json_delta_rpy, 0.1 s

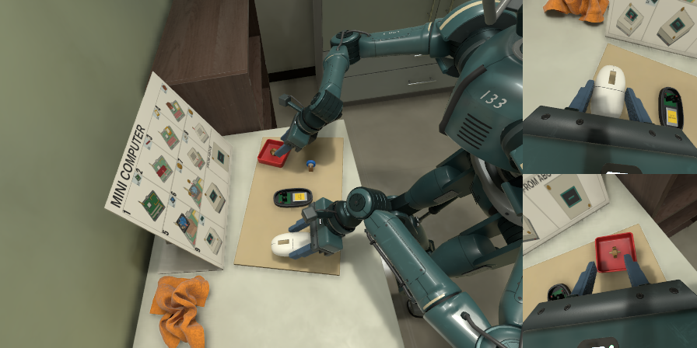R 543 -89 74, 60 -18 -78, -29 -96 0, 50. L 516 216 70, 72 1 -69, 0 -100 -1, 55. Base. Camera 468 554 764, 15 -61 -78, -99 -3 -17

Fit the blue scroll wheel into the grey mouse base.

{"right": {"position": {"x": -16.1, "y": 10.1, "z": -0.6}, "rotation": {"roll": 0.1, "pitch": 0.8, "yaw": 1.9}}, "left": {"grip": 0.48}}
